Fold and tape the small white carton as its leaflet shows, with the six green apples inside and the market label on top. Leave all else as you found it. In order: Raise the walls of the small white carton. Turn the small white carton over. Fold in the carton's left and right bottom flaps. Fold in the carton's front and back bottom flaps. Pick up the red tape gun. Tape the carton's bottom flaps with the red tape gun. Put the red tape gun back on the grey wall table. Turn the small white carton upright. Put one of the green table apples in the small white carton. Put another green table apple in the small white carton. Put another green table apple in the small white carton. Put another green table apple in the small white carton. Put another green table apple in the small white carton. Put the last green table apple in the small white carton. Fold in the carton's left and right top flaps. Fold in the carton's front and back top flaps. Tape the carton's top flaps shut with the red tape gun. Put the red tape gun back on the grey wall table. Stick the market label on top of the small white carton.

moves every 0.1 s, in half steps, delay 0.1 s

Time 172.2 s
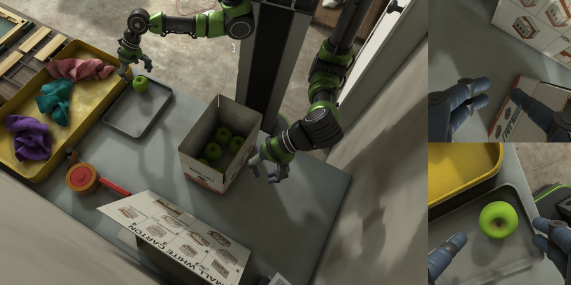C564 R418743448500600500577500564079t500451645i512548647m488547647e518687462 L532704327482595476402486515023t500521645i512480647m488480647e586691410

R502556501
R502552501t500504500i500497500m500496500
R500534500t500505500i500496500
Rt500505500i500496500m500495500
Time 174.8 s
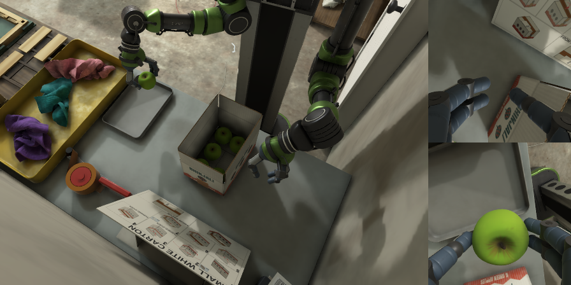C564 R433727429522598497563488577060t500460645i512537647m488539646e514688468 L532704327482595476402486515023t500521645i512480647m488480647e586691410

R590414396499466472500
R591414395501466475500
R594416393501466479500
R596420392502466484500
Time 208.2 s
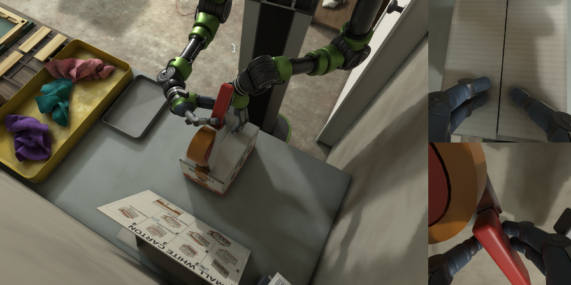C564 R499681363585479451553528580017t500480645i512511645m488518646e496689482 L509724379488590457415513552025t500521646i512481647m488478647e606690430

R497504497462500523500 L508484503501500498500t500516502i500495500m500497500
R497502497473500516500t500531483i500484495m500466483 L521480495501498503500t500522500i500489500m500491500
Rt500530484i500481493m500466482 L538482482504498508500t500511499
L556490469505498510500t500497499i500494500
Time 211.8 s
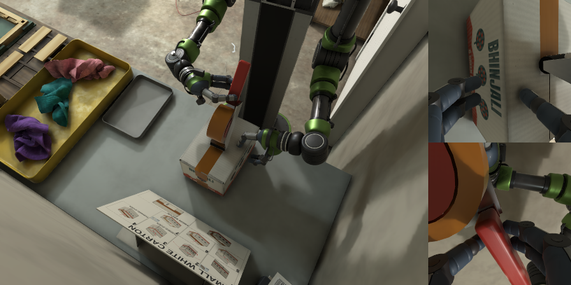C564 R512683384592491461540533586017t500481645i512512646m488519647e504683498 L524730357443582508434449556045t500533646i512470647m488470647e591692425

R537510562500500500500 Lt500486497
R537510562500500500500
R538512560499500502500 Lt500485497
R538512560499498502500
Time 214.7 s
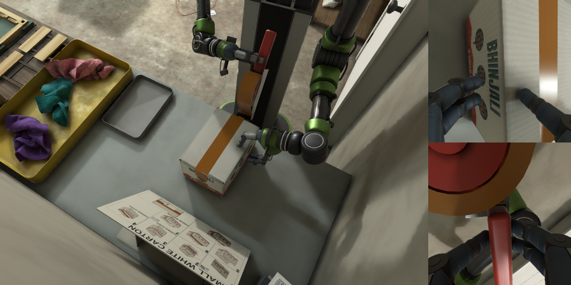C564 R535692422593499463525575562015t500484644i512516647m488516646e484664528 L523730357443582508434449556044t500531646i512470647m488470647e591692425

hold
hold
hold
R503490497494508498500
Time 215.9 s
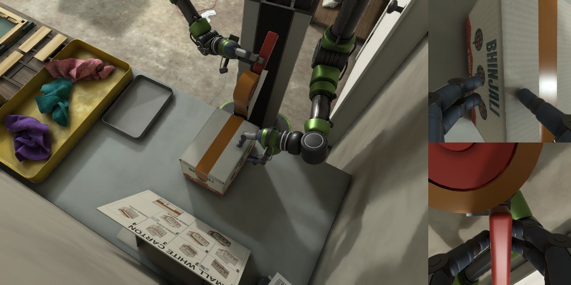C564 R535692421588498452529582550015t500483644i512517647m488514645e447664515 L523730357443582508434449556043t500531645i512470647m488470647e591692425

R505498498459502526500
R507502498461500526500i500470486m500472483
R507512498467498522500
R508524501475498516500
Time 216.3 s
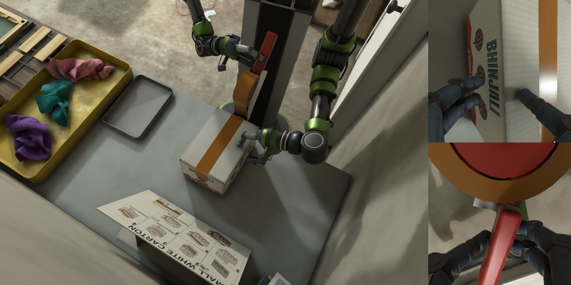C564 R535692421587498450519594528017t500483645i512522648m488513645e467665524 L523730357443582507434449556043t500531645i512470647m488470647e591692425

R508534501483498513500i500468487m500473485
R508538503484500509500
R508538503484500509500
R509540503484500509500i500466486
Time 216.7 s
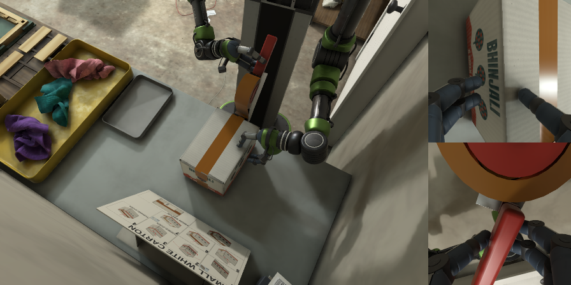C564 R535696422587499451513597521018t500483645i512523648m488512644e473668523 L523730357443582507434449555044t500531645i512470647m488470647e591692425

R510538502484502509500
R510538502486502510500
R508528501487502508500
Ri500466485m500474486
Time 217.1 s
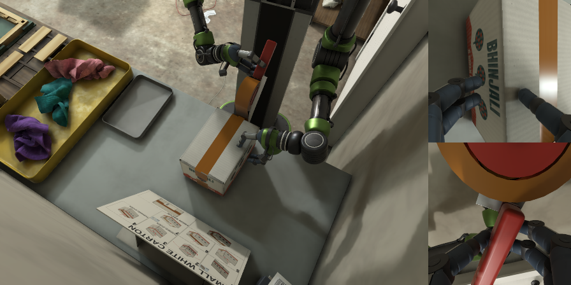C564 R537704424587499451510598516018t500482645i512523648m488512644e468670519 L523730357443582507434449555044t500531645i512470647m488470647e591692425

hold
hold
R504486501508498501500
R502470507523496495500
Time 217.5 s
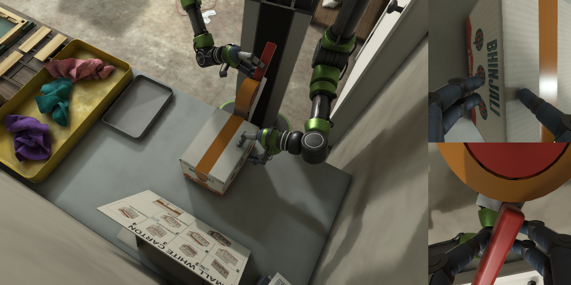C564 R537706425587499451510598515018t500483645i512523648m488512645e466671517 L523730357443582507434449556044t500531645i512470647m488470647e591692425

R496450505534494489500i500464483m500474486 Lt500483497
R490438498534494487500e510460550 L504514499
R488438487530496487500e597468573 L507504498
R488442479522498491500 L512492496
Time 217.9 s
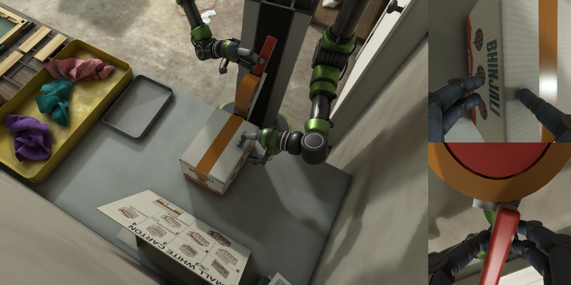C564 R536699425589502454515593533017t500483645i512521647m488513645e459665520 L523730357443582508434449556043t500531645i512470647m488470647e591692425

R491446473517500493500 L518482492
R489442466515500493500 L519474488t500497500i500505500m500505500
R484430460520500490500 L519464481493502495500t500508501
R475418453524500487500 L520466469482504496500t500511502i500505500m500505500
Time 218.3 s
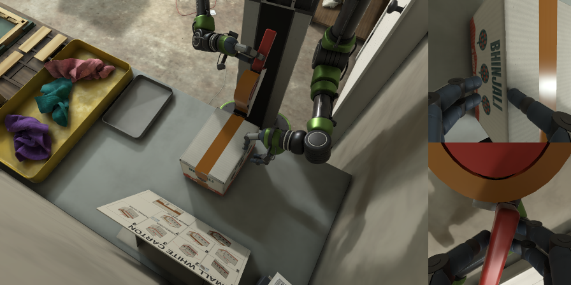C564 R534689421589503455520587546017t500483645i512521647m488513645e485662530 L526727356445583507433451556029t500518644i512471647m488471647e591692425

R471416449521500488500 L524488445462506493500i500505500m500505500
R465426437513502492500 L531512420445508489500t500496500i500501500m500501500
R458444417503504499500 L536528400431512486500t500499500i500502500m500502500
R445464398492508505500 L537536390424516486500t500495500i500502500m500502500
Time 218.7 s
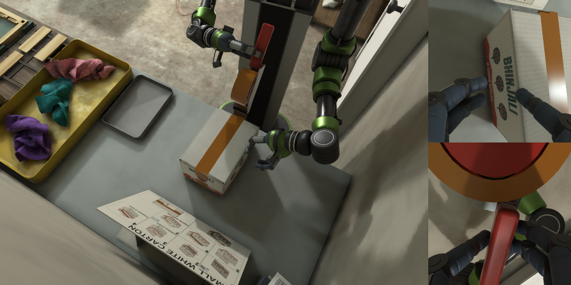C564 R530677413589503455526579556017t500482645i512520647m488513645e503663527 L529724349447585496433461564034t500528645i512477647m488477647e591692423

R434484389485510512500 L537538386423518483500t500496499i500505499m500505499
R425498390484510515500 L538538382422520480500t500499500i500501500m500501500
R417508394488508517500 L538536382423522479500t500497499i500502499m500502499
R411514400492508516500 L539536385423524477500t500500501i500499500m500499500
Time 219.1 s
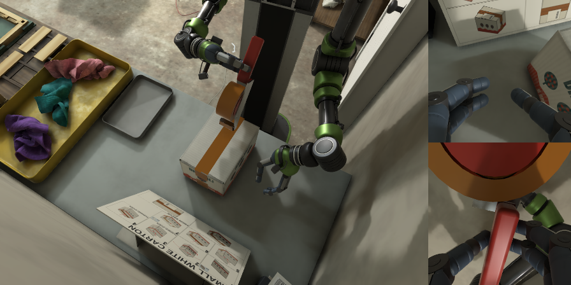C564 R518671393587505451525582551017t500482645i512520647m488513645e507676509 L537731325453578459440506580025t500522645i512480646m488480646e590692419

R406520407495508515500 L541536385425526477500
R404524412497510514500t500528487m500475487 L541536385427526474500
R400526417502508511500 L539538385425524471500
R396530422507508509500 L539538385426524469500
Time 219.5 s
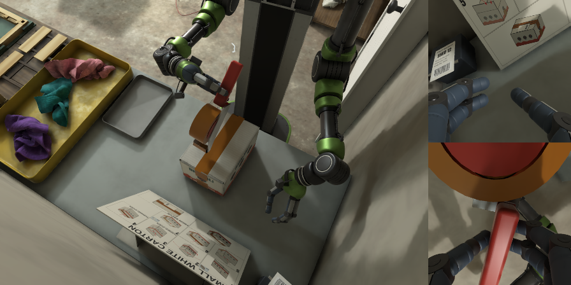C564 R501675375584510447520586548017t500482645i512520647m488513645e503687487 L544737303453559434456549575026t500522646i512479646m488479646e589691412

R392532429511508506500 L539536386427524467500
R390536435514508503500 L539532391430522464500
R388538440519508500500 L537530398432522459500
R388542445522508497500 L533526408437520456500
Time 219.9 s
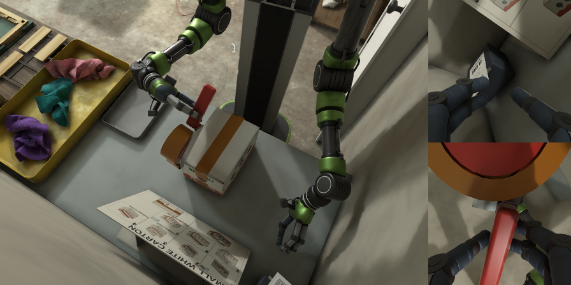C564 R482681361581517444519583552017t500482645i512520647m488513645e494691470 L550743282451535420479584549026t500522646i512479646m488479646e589689402

R386544451525508494500 L526522427447516460500
R385548454528508493500 L518516449461512467500
R383548458533508491500 L511508474
R382550462536508489500
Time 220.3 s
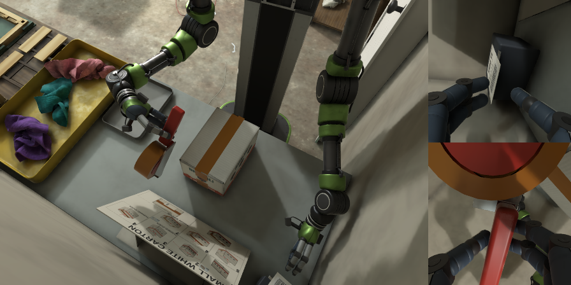C564 R461690352580522444525573564017t500482645i512520647m488512645e482691456 L555748267448519417505598519026t500522646i512479646m488479646e588686391

R382550468538510488500 L502498501499500497500
R380552472541510487500i500467483m500476488
R382552474545512488500
R383554477544512495500
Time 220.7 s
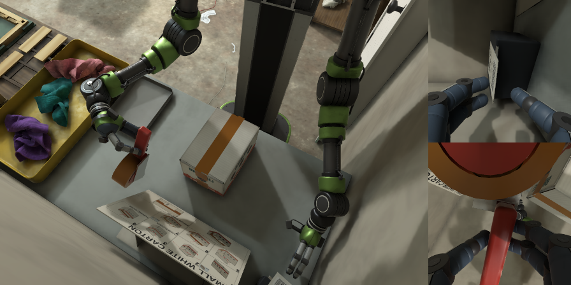C564 R439700345579528446534553577017t500482645i512519647m488512644e467688445 L555748266448518417510598515026t500522646i512479646m488479646e588686389

R386558485545512504500
R396562493543510516500
R416564502539506529500t500530485m500477489
R439566506533500539500
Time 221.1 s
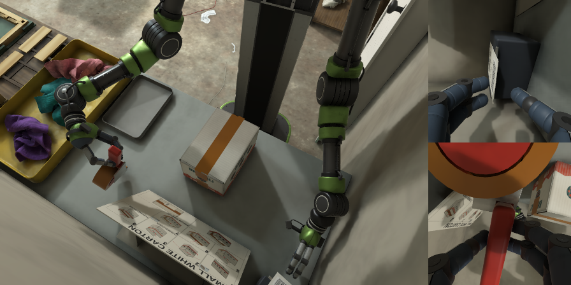C564 R419711342576542450540530587017t500481645i512518647m488512644e453681436 L555748266448518417510598515026t500522646i512479646m488479646e588686389

R454568505529498544500
R462574499528496546500
R469580493530496547500
R474588484530498547500i500470485m500479490
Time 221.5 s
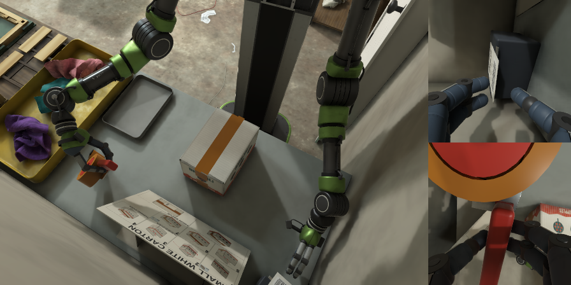C564 R408725342563567462534521592017t500481646i512518646m488511644e448678432 L555748266448518417510598515026t500522646i512479646m488479646e588686389

R477590481529498544500
R482594479527498544500
R485592476526498541500
R489592477524498539500
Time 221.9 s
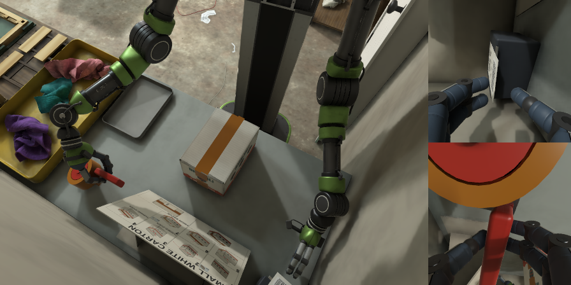C564 R403742339542588478528511595017t500480646i512517645m488511644e447675425 L555748266448518417510598515026t500522646i512479646m488479646e588686389

R491582478522500533500
R493564483518498526500t500520492i500482493m500488495
R497536490t500504499i500497499m500498499
R501514498504498506500t500498500i500501500m500500499
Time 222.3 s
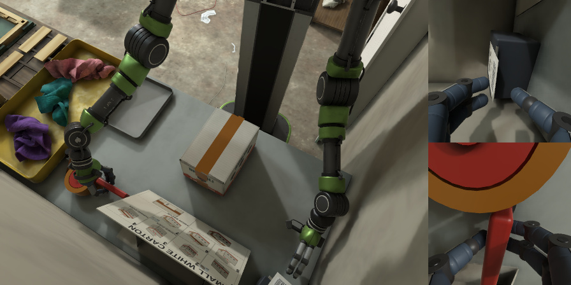C564 R400757335522597493526501597017t500480646i512517645m488511645e446669416 L555748266448518417510598515026t500522646i512479646m488479646e588686389

Rt500497500i500502500m500501499
Rt500496500i500502500m500502499
Rt500495499i500506500m500508500
Rt500488499i500514501m500518501
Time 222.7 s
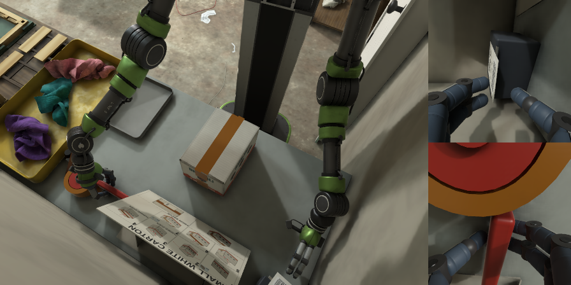C564 R400759335520598495525500597022t500477646i512519646m488513645e445667414 L555748266448518417510598515026t500522646i512479646m488479646e588686389

Rt500490500i500511501m500517502
Rt500494500i500508501
hold
hold
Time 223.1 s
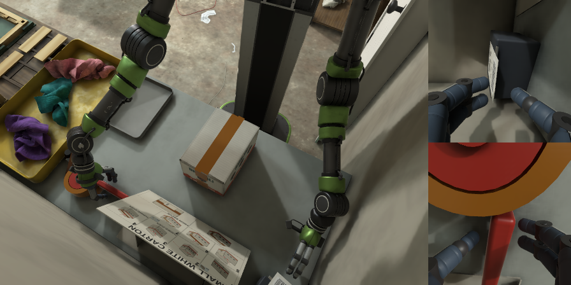C564 R400760335520598495525500597046t500466646i512531646m488529646e445667414 L555748266448518417510598515026t500522646i512479646m488479646e588686389

hold
Rm500501500
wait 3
R501496503
R502494505
R502494507
hold
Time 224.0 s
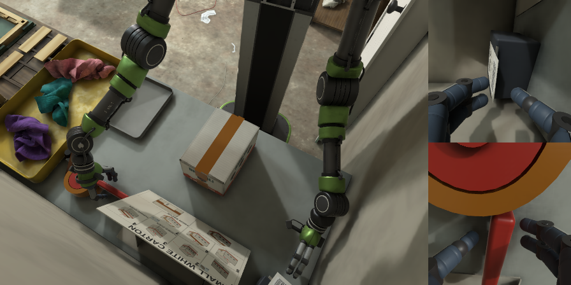C564 R400759335520598495525500597050t500466646i512533647m488533647e445667414 L555748266448518417510598515026t500522646i512479646m488479646e588686389

hold
hold
hold
R501476503 L493498491
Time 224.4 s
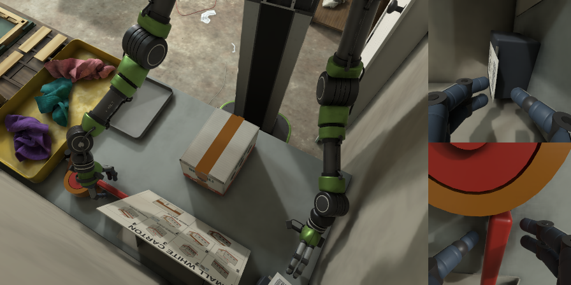C564 R400759336520598495525500597050t500466646i512533647m488533647e446668415 L555748266448518417510598515026t500522646i512479646m488479646e588686389

R501452503 L486498480
R501438503 L480498474
R503438503t500504500i500495500m500496500 L480498472
R501456503t500512500i500488500m500488500 L480498472
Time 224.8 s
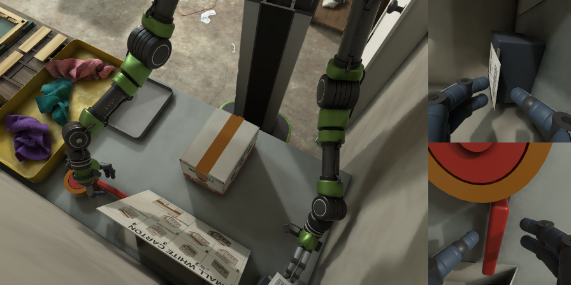C564 R400753336520598495525500597050t500466646i512533647m488533647e448671417 L553748263448518417510598515026t500522646i512479646m488479646e587684386

Rt500512500i500488500m500488500 L482496474t500495500i500503501m500503501
Rt500513500i500487500m500488500 L485496482t500494500i500504501m500504501
Rt500504500i500498500m500498500 Lt500494499i500505500m500505500
Rt500505499i500496499m500496499 Lt500494500i500506500m500506500
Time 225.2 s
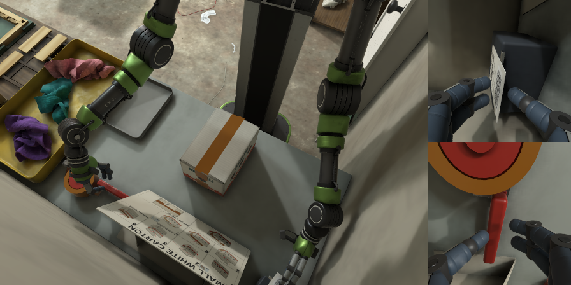C564 R400748336520598495525500597022t500480646i512519647m488520647e449673419 L550748258448518417510598515019t500518646i512482647m488482647e586681379

Rt500504500i500496500m500496500 Lt500495500i500506500m500506500
Rt500505500i500495500m500495500 Lt500495500i500506500m500506500
Ri500496500m500496500 Lt500494500i500506500m500506500
Rt500503499i500497499 Lt500495500i500506500m500506500
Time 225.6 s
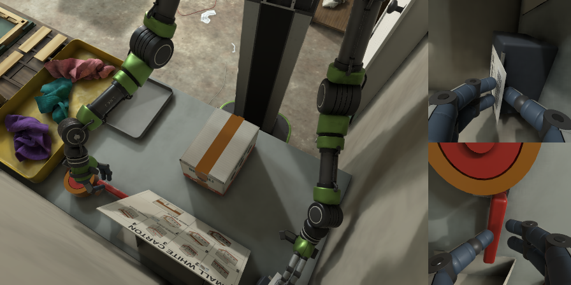C564 R400748336520598495525500597014t500485646i512515647m488516647e449673419 L549748258448518417510598515006t500512646i512488647m488488647e586681379

R502498501t500507497i500494498m500495498 L501498503t500495500i500506500m500506500
Rt500501500i500499500m500499500 Lt500497499i500503499m500503499
Rt500498501 Lt500494497i500505497m500505497
Rm500501501 Lt500491495i500507496m500507496
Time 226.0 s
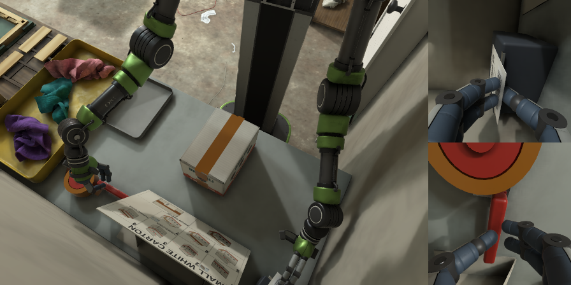C564 R400748336520598495525500597006t500488644i512511646m488513646e449672419 L549748258448518417510598515000t500508646i512492647m488492647e586681379

R505496504 L502498505t500490495i500508496m500508496
R525488507497496497500 L509496516i500508496
R551478512496488494500 L519492530m500508497
R586462522493480491500 L529488549i500508497
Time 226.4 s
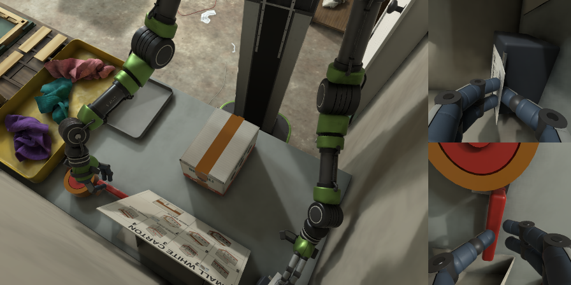C564 R402747336521598495524500597010t500486645i512512646m488513647e450673420 L549747258448518417510598515000t500506645i512493646m488493646e586681379

R611448529493472491500 L535480557m500509496
R626442533491464490500 L537472562i500509496
R629440531491460490500 L538468565t500493497i500510496
R632442530488456491500 L529466572t500496499i500507497m500506497
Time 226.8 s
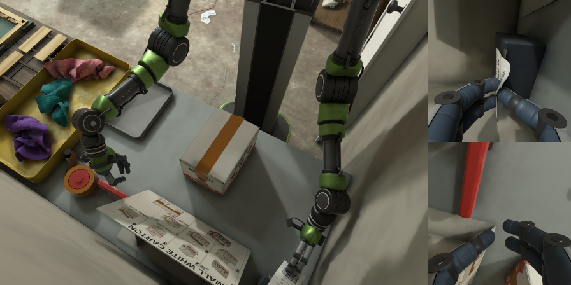C564 R422738340527596494506504600010t500486645i512512646m488513647e460681428 L556744269448518417510598515000t500505644i512492647m488493647e588687392

R632442530485454495500 L513464577500498500500t500495498i500508497m500507497
R631442532482450496500 L481456593501496498500t500494497i500508496
R630440534482448498500 L451448608501494496500t500492496i500509496m500508496
R631440537478446501500 L431442620504492495500
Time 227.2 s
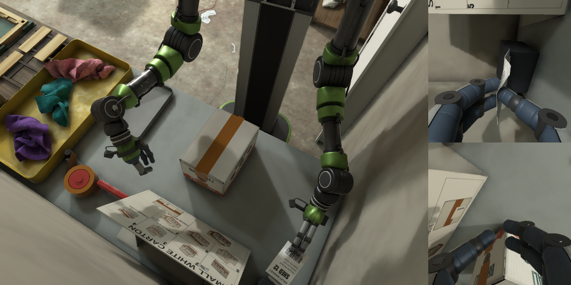C564 R445728345531595493478514597010t500486645i512512646m488513647e470687437 L557737283449520416510598517000t500505644i512493647m488493646e590691409

R632442535474444501500 L426440624505492493500
R632442535470444502500 L426440624507492492500t500493497
R633444533468444501500 L428440623507492492500
R632444535465444502500 L432440624510490491500
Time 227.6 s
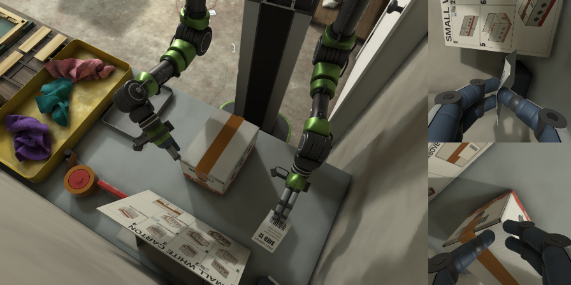C564 R465719351531594490451525584010t500486645i512512646m488513647e479690446 L545728302454524415514597520000t500505644i512493647m488493646e592691429

R626444533465446502500 L435442628510490489500
R608452530468456501500 L436444630511488487500
R582462525475466499500 L434448631511488487500
R550478516484480498500 L432452631510490489500
